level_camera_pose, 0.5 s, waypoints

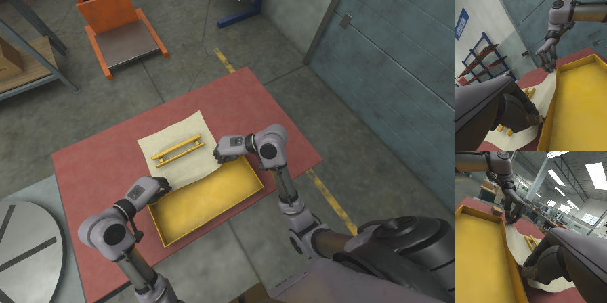R -26 638 212, -36 93 -10, -93 -35 11, 0, tips 14 36 125, 21 48 125, 5 48 126, -12 43 56, -28 40 51. L -212 638 108, 28 93 24, -41 34 -84, 0, tips 14 -38 125, 21 -50 125, 5 -47 125, -12 -43 56, -28 -40 50. Base. Camera 711, 0 93 36, 100 0 0
R493660303464593490407465511000t500500500i500500500m500500500r500500500l500500500 L447659277528593524459534416000t500500500i500500500m500500500r500500500l500500500 B500500500

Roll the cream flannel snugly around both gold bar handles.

R497659296464593490407466511000t502516495i499494497m500494497l500499500 L451659270528593524459534416000t503475490i499513494m500510494l500501501
